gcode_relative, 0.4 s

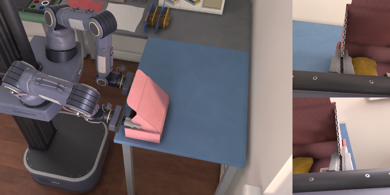R 529 -171 100, 99 -3 -17, -3 -100 -2, 2. L 530 40 99, 98 1 -17, 1 -100 2, 3. Base. Camera 724 -920 1257, -13 61 -78, 98 21 0

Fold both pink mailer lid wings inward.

T1 G91 G1 X0.0 Y0.0 Z0.0 A0.0 B0.0 C0.0 S3.9
T2 G91 G1 X0.5 Y0.1 Z0.2 A0.0 B0.2 C0.0 S42.6
